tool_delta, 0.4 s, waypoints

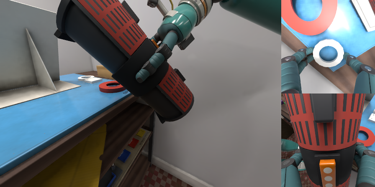R -5 34 227, -69 72 -12, -16 1 99, 104, tips 0 -61 146, 12 60 147, -12 60 147. L -713 115 194, 0 100 0, 30 0 -95, 76, tips 0 48 146, 12 -45 147, -12 -45 147. Base. Head -9 23. Camera 945, 0 39 92, 100 0 0

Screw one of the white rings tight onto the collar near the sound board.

R501500498500500500485t500536499i500467500m500468500 L500501494500500500483t500482498i500514499m500514499 B500500500
